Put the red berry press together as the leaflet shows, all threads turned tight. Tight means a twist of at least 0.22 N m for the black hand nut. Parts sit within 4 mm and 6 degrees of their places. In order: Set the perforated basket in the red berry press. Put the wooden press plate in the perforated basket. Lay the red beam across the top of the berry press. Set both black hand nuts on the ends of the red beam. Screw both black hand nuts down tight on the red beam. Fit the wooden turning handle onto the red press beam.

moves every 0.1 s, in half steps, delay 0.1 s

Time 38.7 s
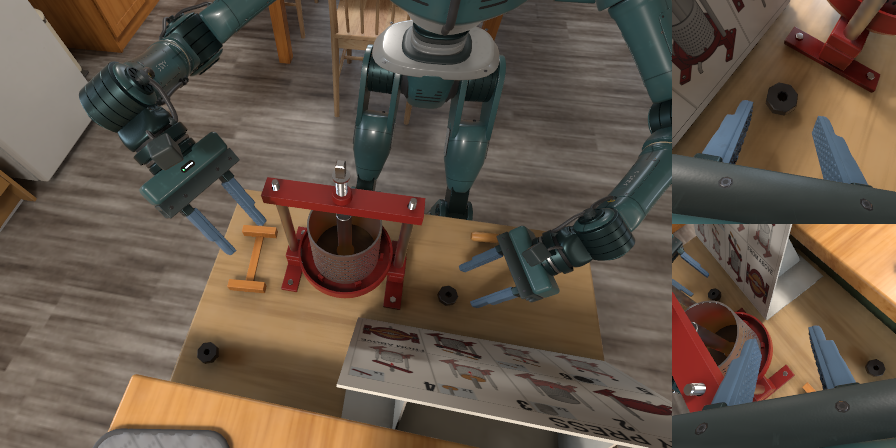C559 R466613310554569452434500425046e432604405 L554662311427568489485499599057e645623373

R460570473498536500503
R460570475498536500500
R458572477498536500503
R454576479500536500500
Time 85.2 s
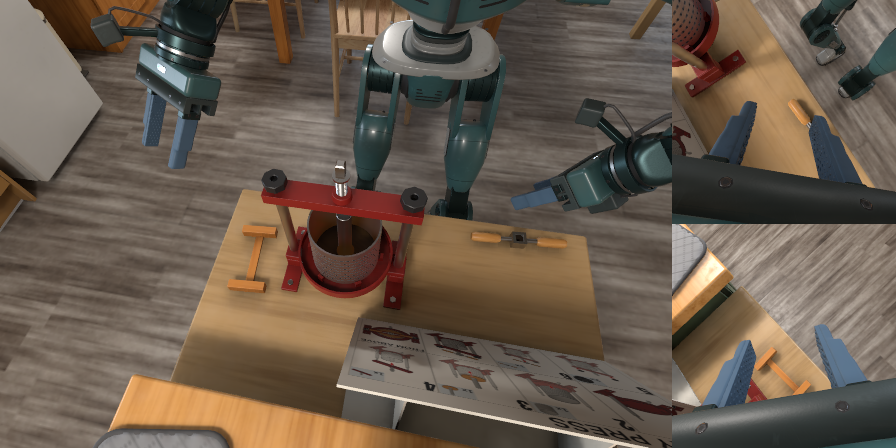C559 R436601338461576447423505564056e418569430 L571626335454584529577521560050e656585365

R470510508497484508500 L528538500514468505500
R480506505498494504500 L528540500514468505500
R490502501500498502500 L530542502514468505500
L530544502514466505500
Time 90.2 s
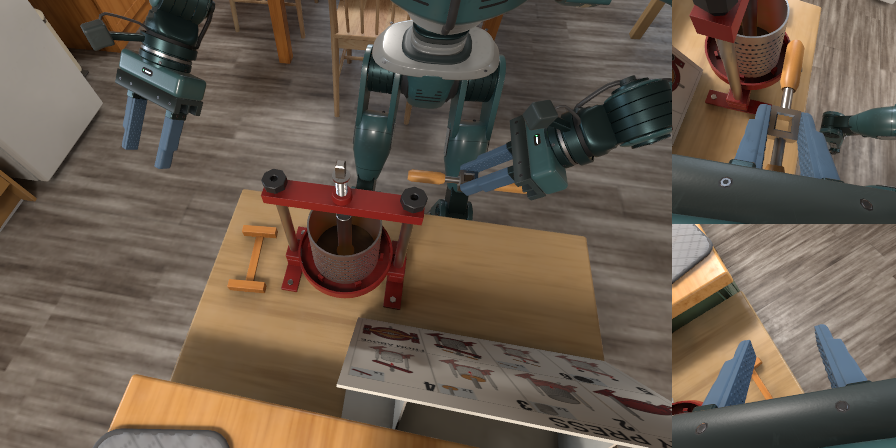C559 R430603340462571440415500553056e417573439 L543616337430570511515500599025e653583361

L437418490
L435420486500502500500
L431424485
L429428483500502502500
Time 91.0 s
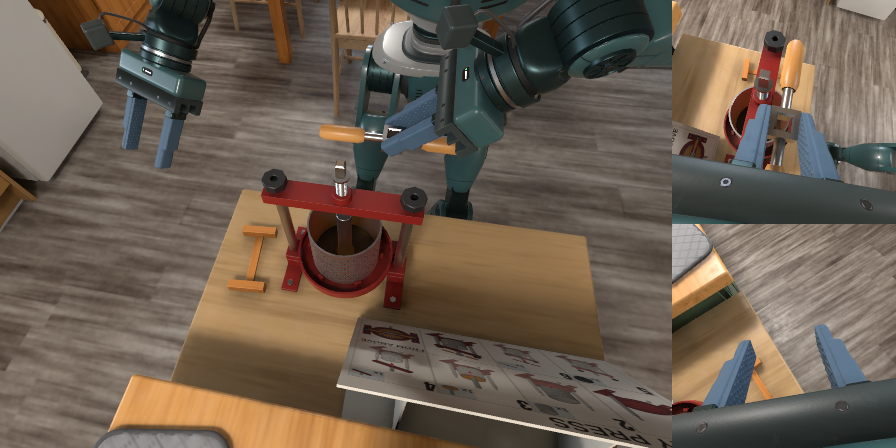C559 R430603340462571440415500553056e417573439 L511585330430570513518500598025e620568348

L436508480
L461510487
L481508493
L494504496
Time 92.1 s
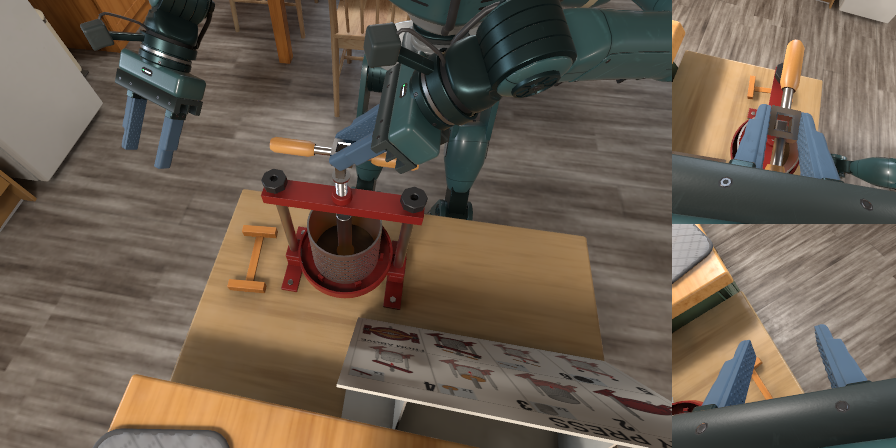C559 R430603340463571440415500553056e417573439 L499587326430570513518501598025e604567347

L492514503
L494520502
L498522502
L502524502
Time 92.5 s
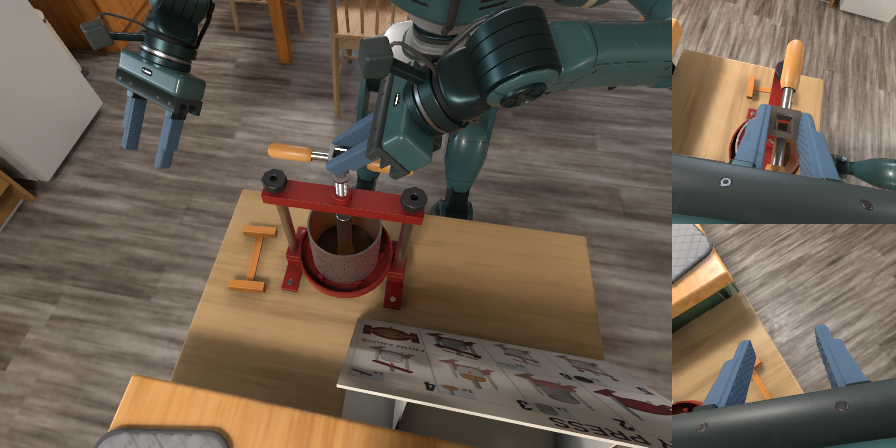C559 R430603340463571440415500553056e417573439 L497590327430571513518501598025e603569347

L502522500
L500520498
L500516500
L500508500
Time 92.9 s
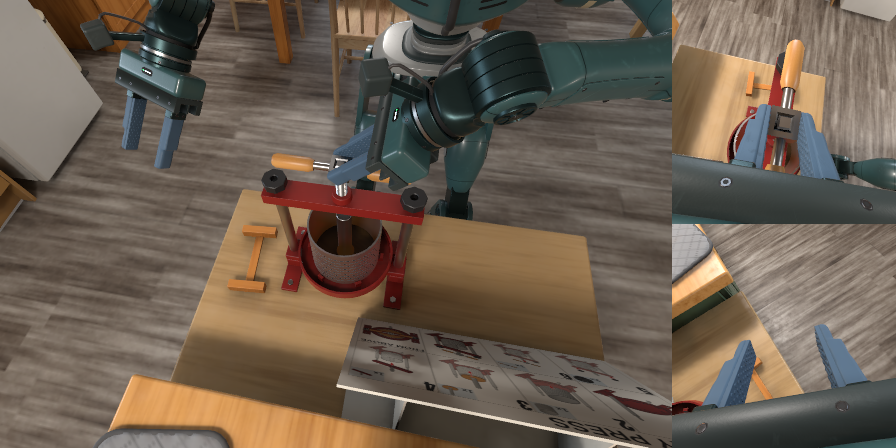C559 R430603340463571440415500553056e417573439 L497595327430570513518501598025e604572347

hold
hold
L500502500500500500514
hold
hold
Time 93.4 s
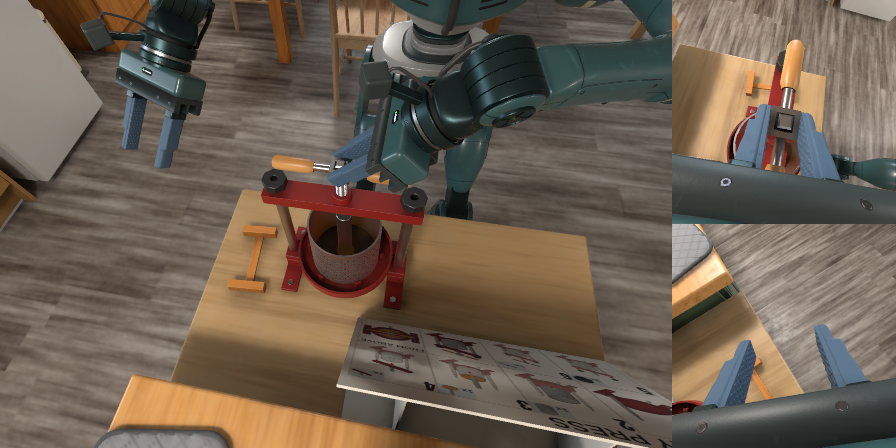C559 R430603340463571440415500553056e417573439 L497596327430570513518501598030e604572347

hold
L502496500
L506486500
L514472497
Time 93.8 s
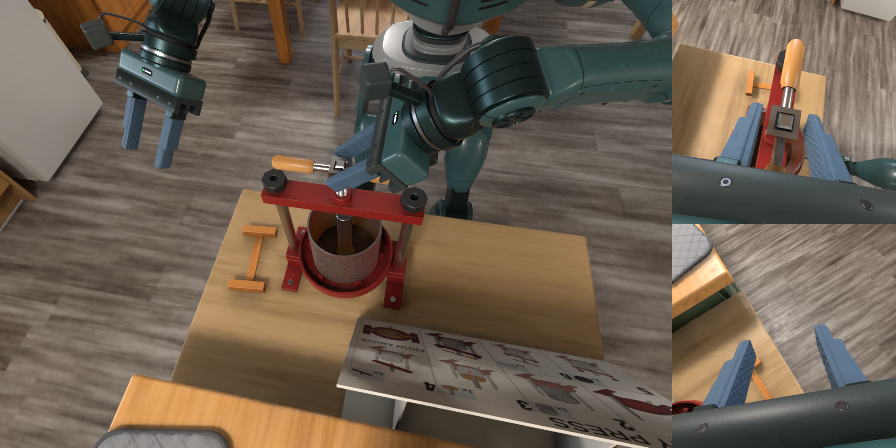C559 R430603340463571440415500553056e417573439 L498596327430570513518501598039e605572347

L522456496e516472503
L532444498
L546438501
L559436506502500498500
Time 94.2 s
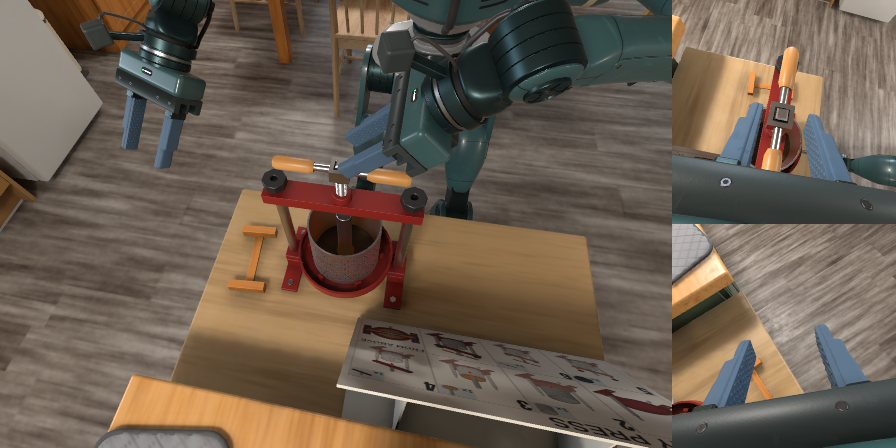C559 R430603340463571440415500553056e417573439 L502586326430570512518501598039e608567347

L565438512
L567442515500500500500
L569448515
L567452515
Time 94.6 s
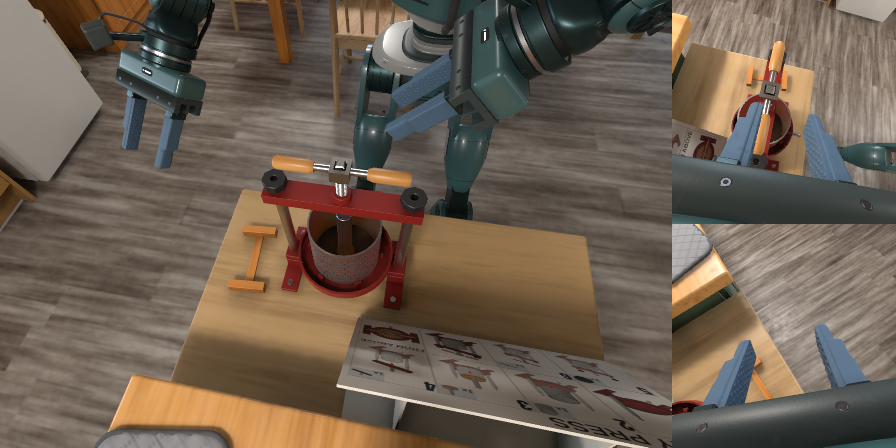C559 R430603340463571440415500553056e417573439 L516573329430571512518500598039e619561349

L561460516
L547468513
L531482508
L516490505
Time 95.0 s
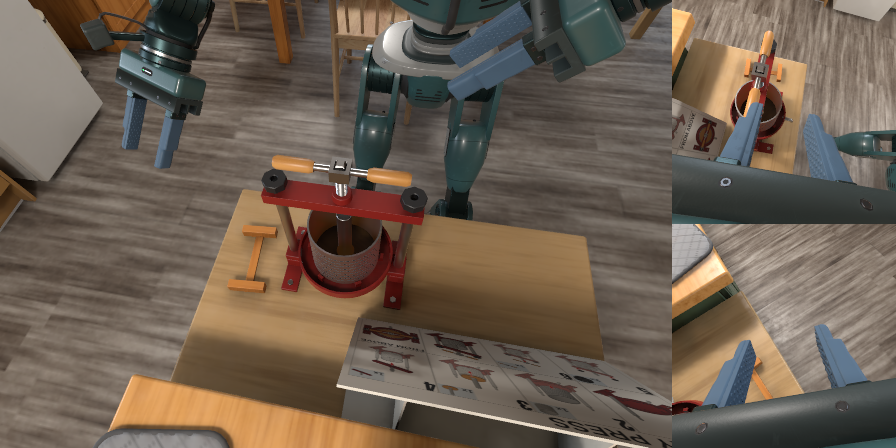C559 R430603340463571440415500553056e417573439 L530564332430570512518501598039e630559352

L506496502
hold
hold
hold
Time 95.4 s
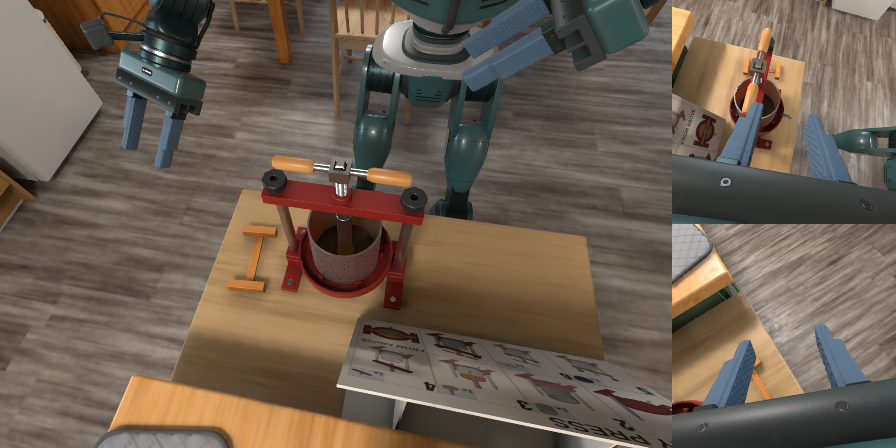C559 R430603340463571440415500553056e417573439 L532562333430570513518500598039e631559353

hold
hold
hold
hold
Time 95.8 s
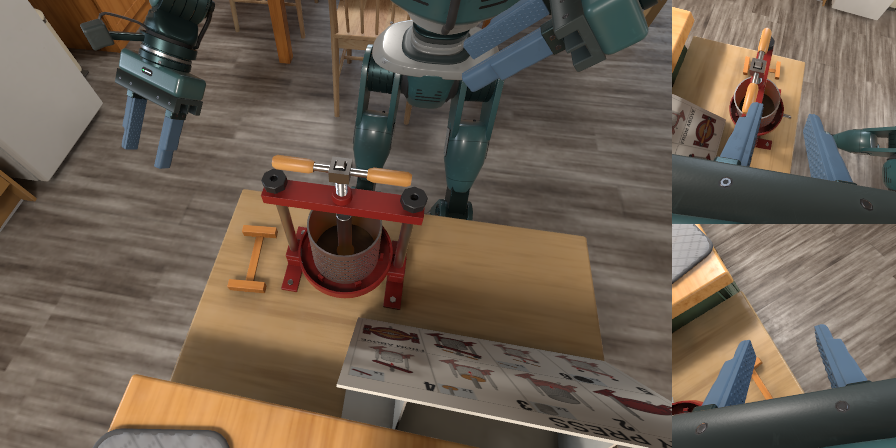C559 R430603340463571440415500553056e417573439 L532562333430570513518500598039e631559353

hold
hold
hold
hold
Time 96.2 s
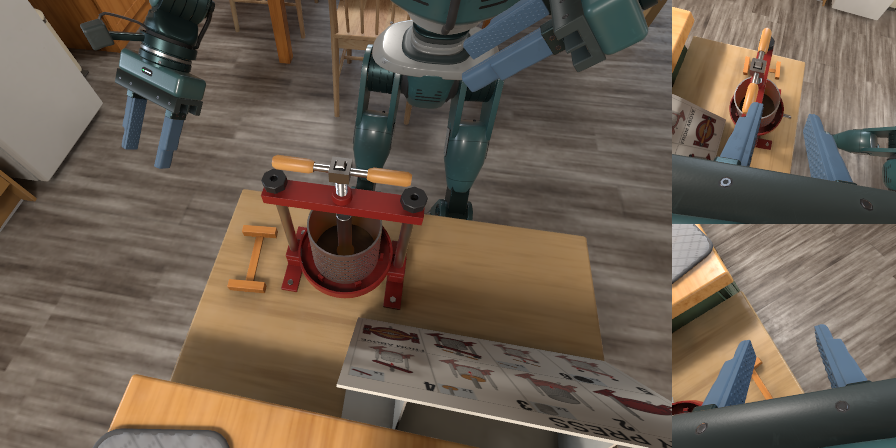C559 R430603340463571440415500553056e417573439 L532562333430570513518500598039e631559353

done
